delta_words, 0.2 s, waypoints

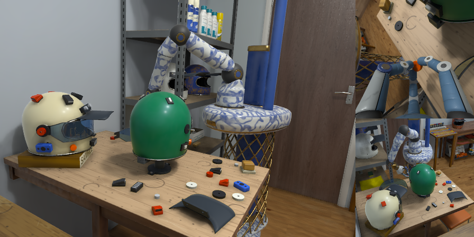R 15 336 1202, 55 74 -38, -76 63 14, 16, tips 0 -11 142, 18 5 146, -17 5 146. Base. Camera 429, 1 21 98, 100 -5 0

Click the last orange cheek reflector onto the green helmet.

R left 17 up 27 near 12 tipnear 9 ccw 9 tipleft 6 close 15t500500500i488498495m511498495 B500500500
